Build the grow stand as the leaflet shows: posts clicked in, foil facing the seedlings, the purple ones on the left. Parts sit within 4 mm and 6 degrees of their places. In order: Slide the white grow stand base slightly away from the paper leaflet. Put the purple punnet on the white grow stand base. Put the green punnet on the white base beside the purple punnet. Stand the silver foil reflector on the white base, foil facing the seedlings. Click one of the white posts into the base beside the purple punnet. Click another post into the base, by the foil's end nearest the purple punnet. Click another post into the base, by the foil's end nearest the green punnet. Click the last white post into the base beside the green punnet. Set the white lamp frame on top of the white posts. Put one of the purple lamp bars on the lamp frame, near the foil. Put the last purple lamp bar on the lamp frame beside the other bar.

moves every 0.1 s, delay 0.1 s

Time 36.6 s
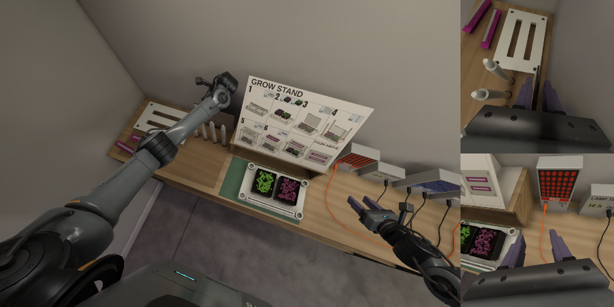C569 R626666265500571571600500499050e628571155 L466669381442578521534500594024e447617297 E520569

L495520501
L498513501
L500505500
hold
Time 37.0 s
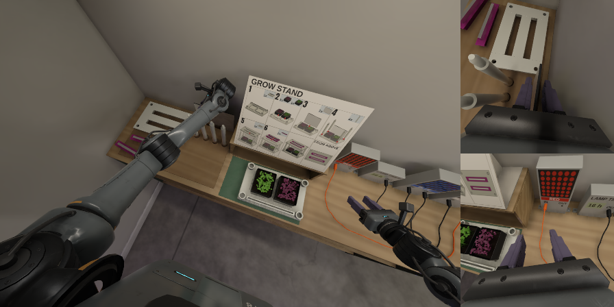C569 R626666265500571571600500499050e628571155 L465675381442579521534500594024e448618296 E520569

L500500500500500499494
hold
hold
hold
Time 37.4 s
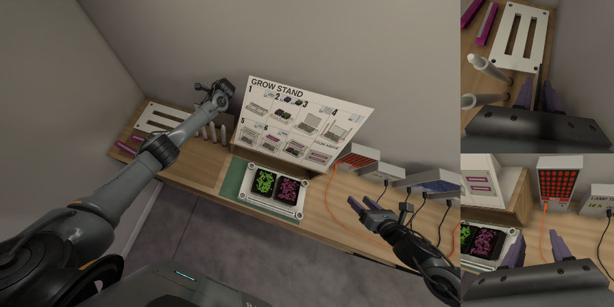C569 R626666265500571571600500499050e628571155 L465675381442579521534500594018e448618296 E520569

L500500500500500500494
hold
L500500500500500500497
hold
